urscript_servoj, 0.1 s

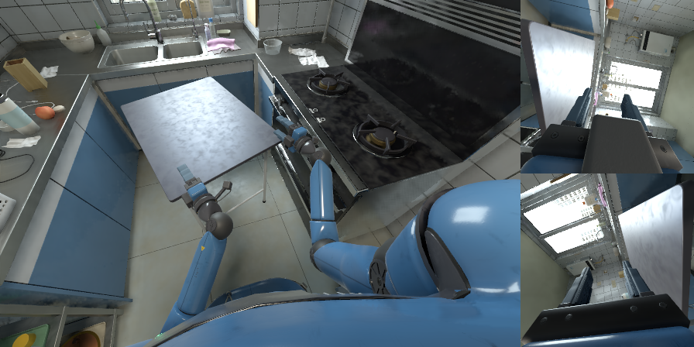R joints 17 12 102 64 -46 -137, 685 -255 466, 92 39 0, -6 13 -99, 55. L joints -36 -6 122 -74 -62 149, 531 124 460, 92 38 0, 0 0 100, 56. Torso joints 466. Base. Head -15 53. Camera 102 -19 968, 58 -16 -80, -26 -97 0
servoj([0.3038, 0.2153, 1.7822, 1.1132, -0.8001, -2.3839]) # right
rq_move(106) # right
servoj([-0.6261, -0.0977, 2.1368, -1.2997, -1.0808, 2.6067]) # left
rq_move(104) # left
set_torso([0.466])
set_base([0.000, 0.000, 0.0000])
set_head([-0.2610, 0.9251])

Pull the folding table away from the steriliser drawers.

servoj([0.3004, 0.2137, 1.7655, 1.1229, -0.7817, -2.5380]) # right
set_base([0.000, 0.000, 0.0002])
